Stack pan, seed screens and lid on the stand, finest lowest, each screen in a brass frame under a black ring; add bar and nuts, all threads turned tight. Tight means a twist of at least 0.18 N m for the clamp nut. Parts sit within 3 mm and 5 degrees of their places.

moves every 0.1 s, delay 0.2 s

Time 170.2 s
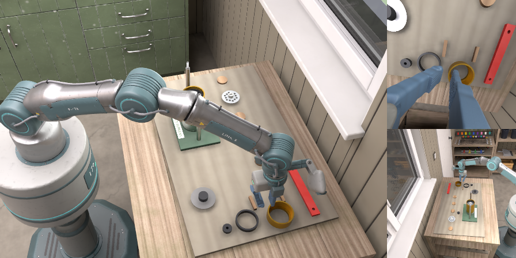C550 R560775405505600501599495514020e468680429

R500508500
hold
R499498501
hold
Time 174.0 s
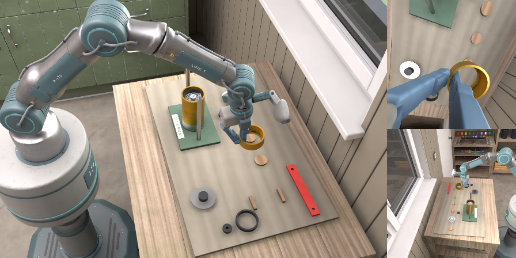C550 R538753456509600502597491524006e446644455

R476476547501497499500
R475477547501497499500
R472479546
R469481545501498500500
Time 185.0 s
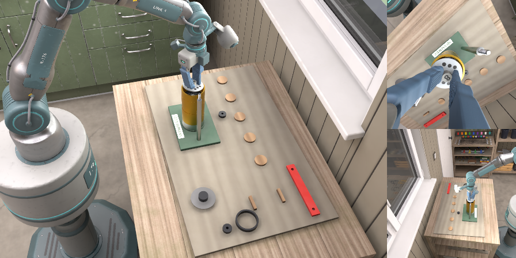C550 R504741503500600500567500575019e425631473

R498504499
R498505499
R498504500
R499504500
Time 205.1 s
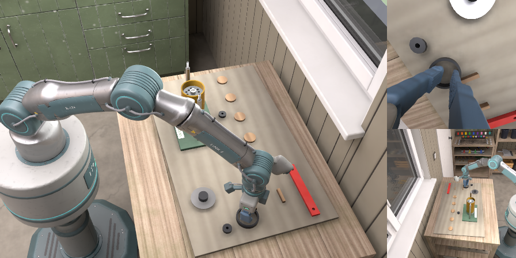C550 R546792407501600503543497590019e466677428

R499501502
hold
R499501502
hold
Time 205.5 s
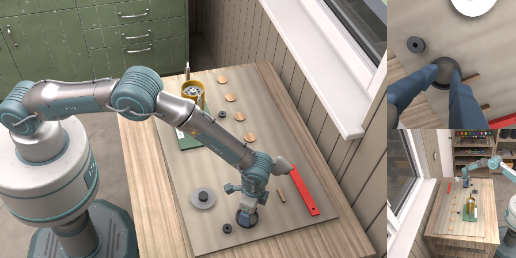C550 R546793407502600503543497590031e466677428

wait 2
R499500502
R499497502
R499493501
R498486501
R498478501
R497470504
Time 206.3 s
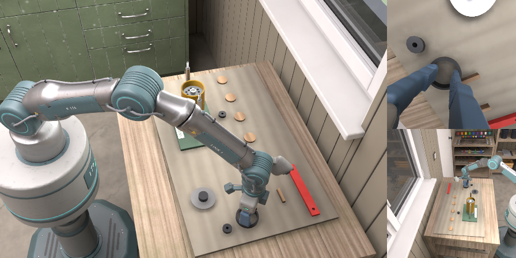C550 R546792407502600503543497590031e466677428

R496466510
R493464523499499501500
R491466535
R489469544
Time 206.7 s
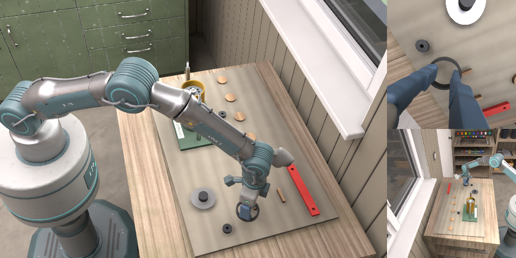C550 R545780410502600503543496590031e462667432

R487472547499499500500
R486474549498499501500
R486475550
R487477550499499501500
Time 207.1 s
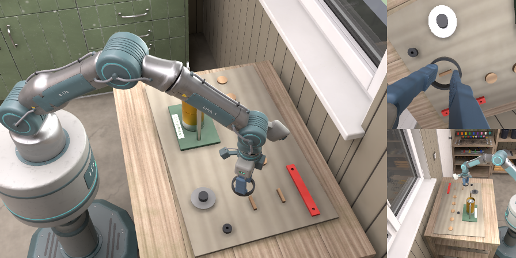C550 R542769425501600501541498591031e457658439

R486477550499499501500
R486477550498499501500
R486477550498500501500
R486478550498500502500
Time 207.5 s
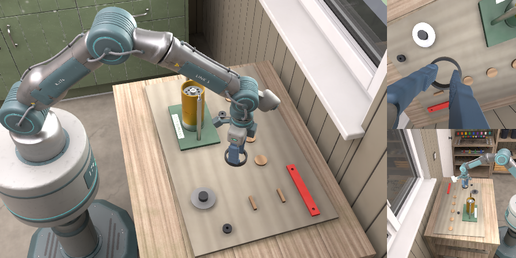C550 R536758448500600498540502592031e450648453

R486478549498499502500
R486478549
R484478549499499501500
R483477549499500501500
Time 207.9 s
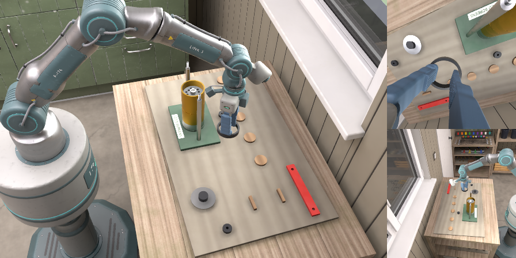C550 R531750467498600495540505592031e446644461

R481478548498500501500
R476478544
R470480540499501501500
R463483532
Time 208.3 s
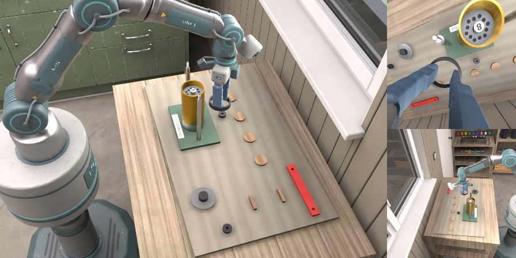C550 R524741490498600491539509592031e438639472

R460488524500502501500
R464498514
R472508508500502500500
R485514504
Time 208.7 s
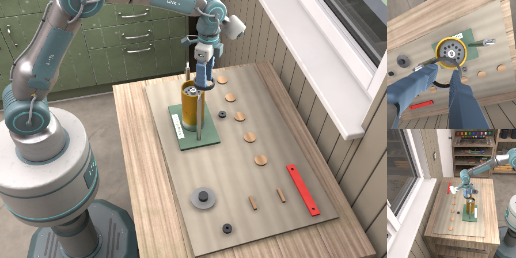C550 R509735503497599490541510591031e428633475

R494514501
R498509499501500501500
hold
hold
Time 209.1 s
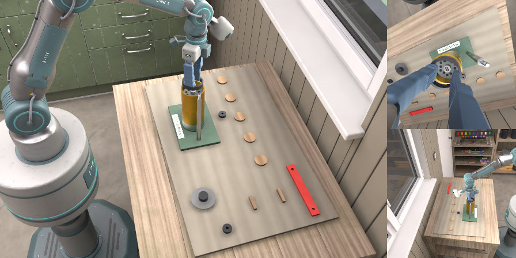C550 R503740505497599490542510590031e427633476

hold
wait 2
R500498498
R500498497
hold
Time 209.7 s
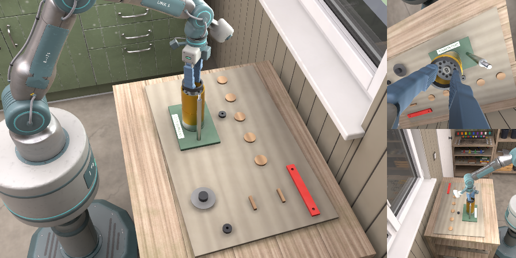C550 R503741504496600491542510590031e427633476

hold
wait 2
R499500498
R499503498
R499505499
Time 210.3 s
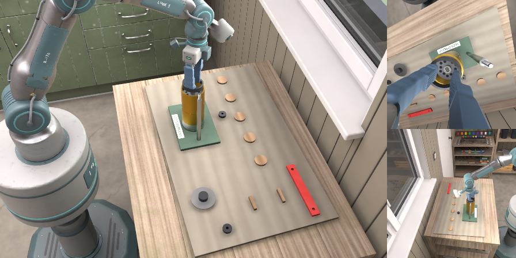C550 R504741504496600491542510590031e427633476

R499505499
R499503500500500499500
R499502500
R500501501
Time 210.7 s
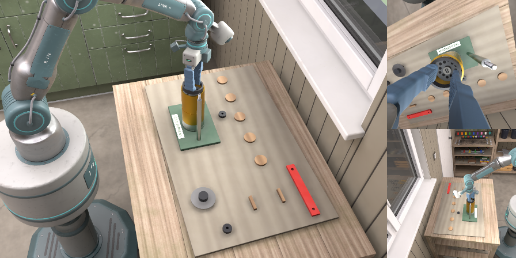C550 R504743504496600491542510590031e428633476

R500503501501500500500
R500505501502500499500
R499506500502500499500
R500507499502500499500
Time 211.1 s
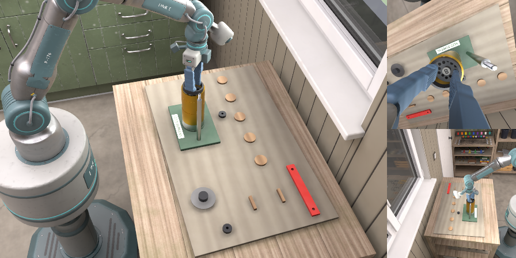C550 R504744504497600492542508590031e428634476

R500508499502500499500
R499508499502500499500
R499507499503500498500
R499507499504500498500
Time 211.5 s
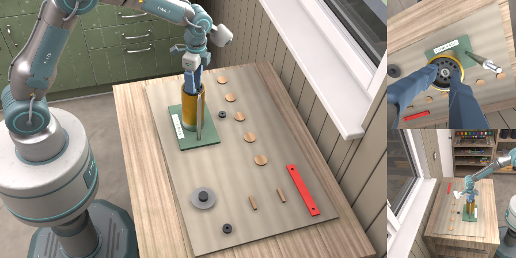C550 R504747505499600495542505591031e428634476

R499507499
R499507499502500499500
R499508499502500499500
R499509499
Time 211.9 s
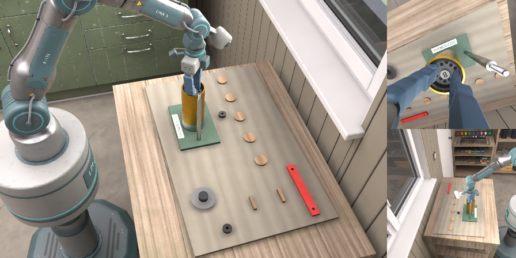C550 R504749504500600498542502591029e428633475

R499508499502500500500
hold
hold
hold
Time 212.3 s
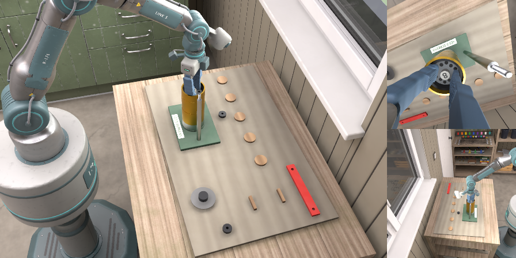C550 R504749504501600500542500591029e428633475

hold
hold
hold
hold
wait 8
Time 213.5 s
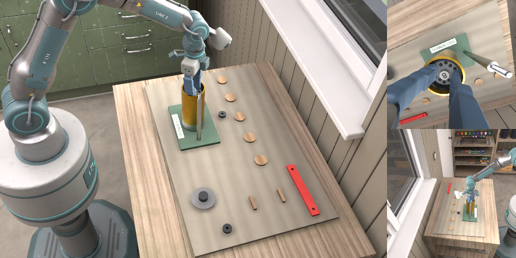C550 R504750505501600500542500591030e428633475

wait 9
R499505499
R499502499
R499499500
R498498499
R497498498501500500494
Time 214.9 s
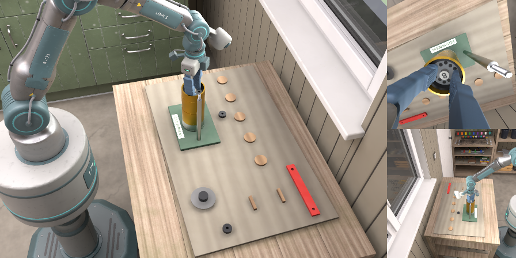C550 R504750505501600500542500591031e428633475

hold
hold
hold
hold
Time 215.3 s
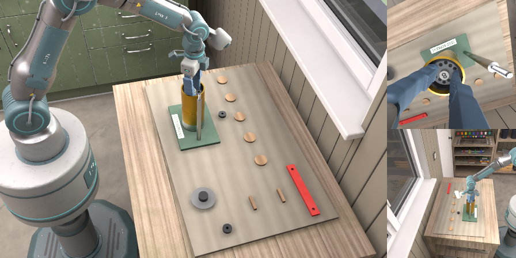C550 R504749504501600500542499591025e428633474

R499497498
R498495497
R498490497
R498486498500500499503
R499481499500500499503
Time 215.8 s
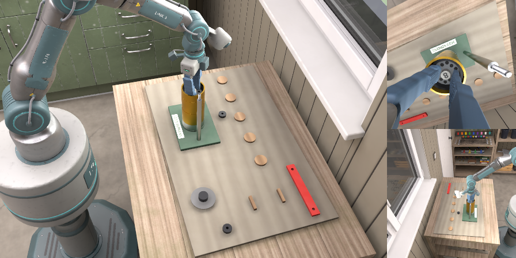C550 R503748504501600500542499591025e427632474

R498479499500500500520
R494481498
R488484497
R477488494
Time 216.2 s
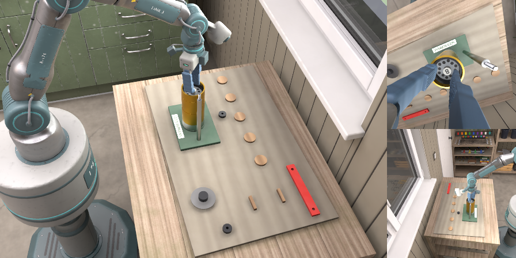C550 R503742504502600500542499591041e424630473

R469492492
R465495491
R467496492
R474497493
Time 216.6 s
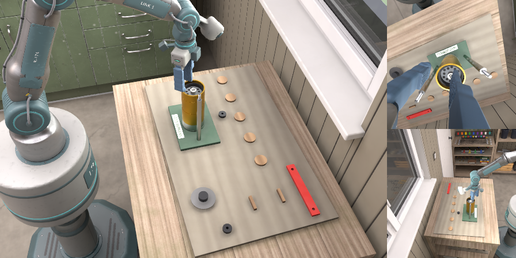C550 R495737502502600500542499591045e416626470

R483497495
R491498497
hold
hold
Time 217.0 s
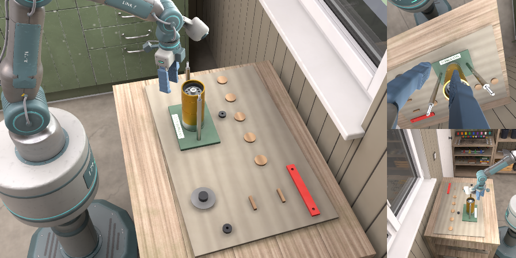C550 R484736499502600500542499591045e407623467

hold
B501497500
B502489500
B505476500
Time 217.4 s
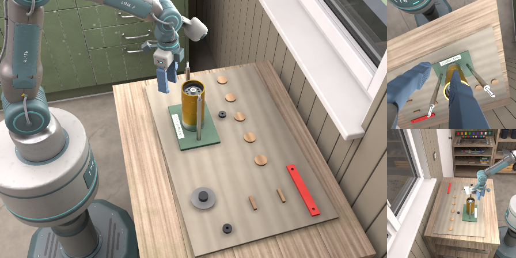C550 R484736499501600500542499591045e407623467

B507463500
B510453500
B511445500
B513438499
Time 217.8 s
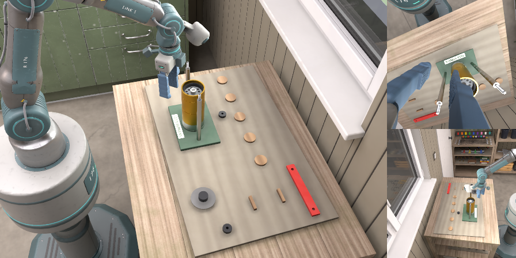C550 R486736488501600500542499591045e410623453

B513435499
B514434500
B513437500
B512442500
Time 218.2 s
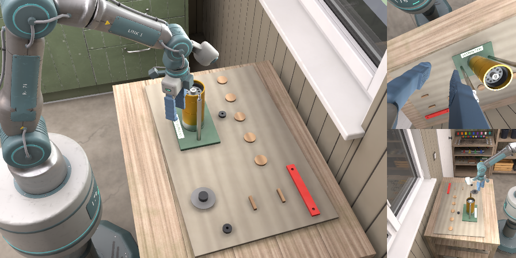C550 R492736466501600500543499590045e415623434

B510449499
B508459500
B506470500
B504483500
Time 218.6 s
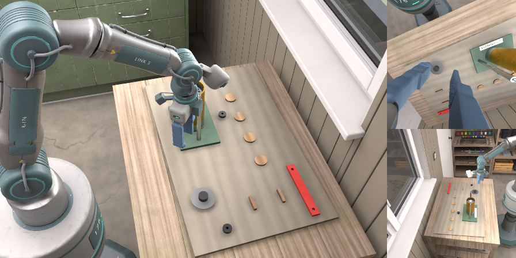C550 R498736441501600500543499590045e420623409

hold
hold
hold
hold
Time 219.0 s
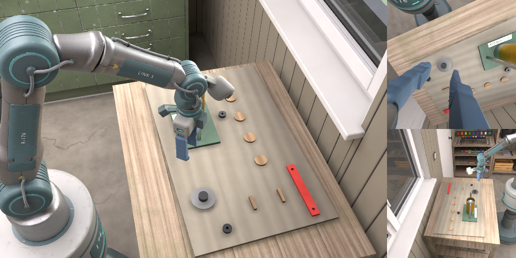C550 R500736432501600501543499590045e422623401

hold
R504503495500501500500
R509509491500503500500
R514519487501509500500
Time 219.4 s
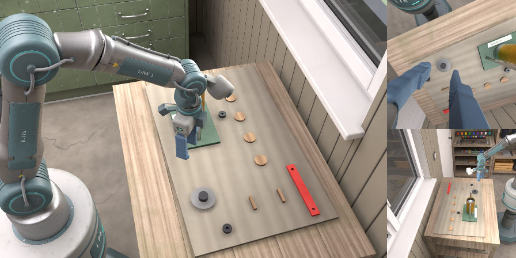C550 R500736433501600500543499590045e422623401

R515528485501515500500
R515536485501523499500
R514542487502528498500
R513545488502531498500
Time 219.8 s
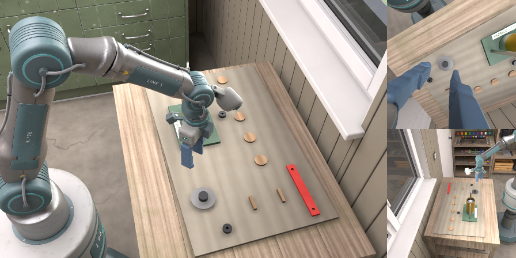C550 R505744429501600501553499585045e429625402

R512546489502532498500
R511546490501530498500
R509545491501527497500
R507540493501521498500
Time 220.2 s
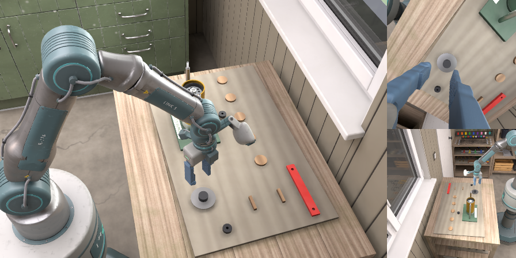C550 R511763424503600503584496554045e442631403

R504533495500515499500
R502524497500508499500
R500516499500503499500
R499508499
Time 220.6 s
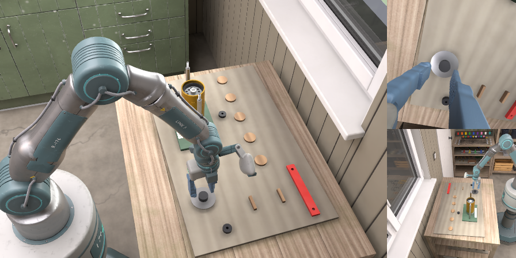C550 R514780421506600502597494525045e454639405

hold
hold
hold
R499501502
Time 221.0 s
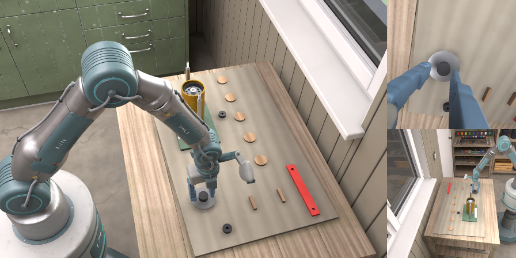C550 R514785420507600502597493522045e457642405

R498504503
R498508503
R499511501
R499511500
R499509499500500500476
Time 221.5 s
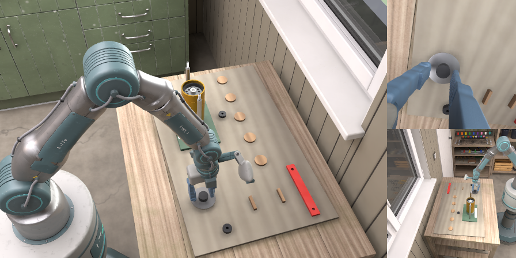C550 R514788422507600502597493522045e459644406

R498505499
hold
R498499499
R497499499
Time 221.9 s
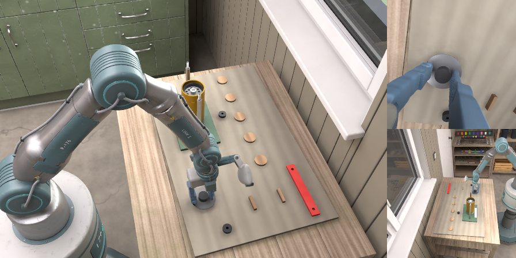C550 R514791422506600502597493522031e461645407

hold
hold
hold
R499489500
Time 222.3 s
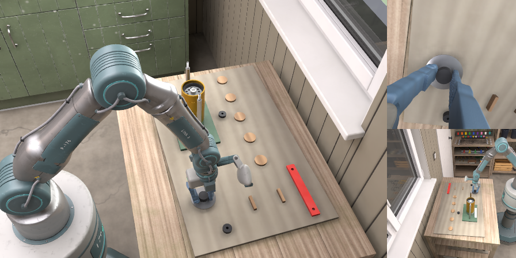C550 R513791421506600502597493522031e461645407

R498478502
R496466508
R494459515
R492455522500499499500
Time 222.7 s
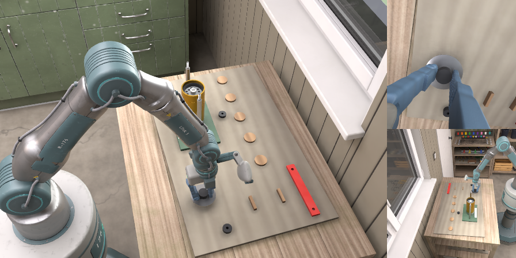C550 R513786422507600502597493522031e458643406

R490453528
R489453532501499499500
R489454533501499499500
R489455534501498499500
